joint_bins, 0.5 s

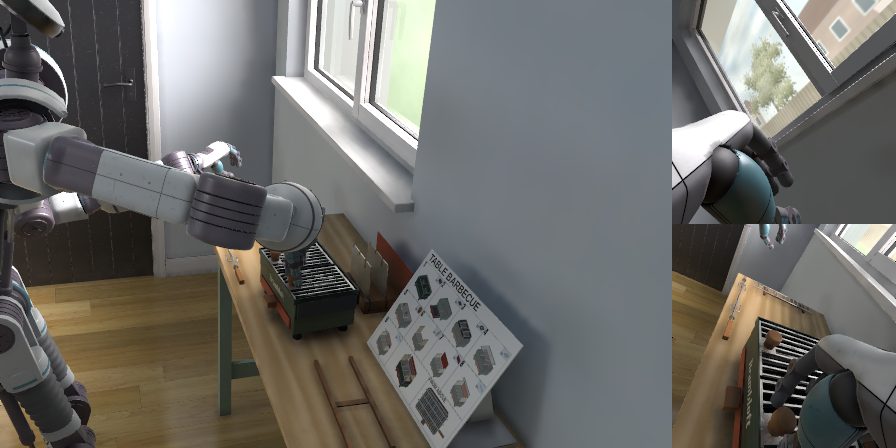R joints 100 53 -116 107 96 -30 -19, 614 -153 161, 0 1 -100, 42 91 1, 13, tips 8 35 154, 36 82 155, 9 55 87. L joints 4 26 9 112 -31 -44 56, 649 550 184, 60 41 -69, -56 -40 -73, 24, tips 22 -36 153, 30 -80 155, 6 -81 155. Torso joints 560. Base. Camera 43 -1601 1053, 38 82 -43, 92 -39 7

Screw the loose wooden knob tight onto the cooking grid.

128 128 128 128 128 128 128 0 137 136 128 124 119 127 128 128 128 128 128 128 128 128 128 128 53 128 128 128 128 128 128 128 128 128 128 128 128 128
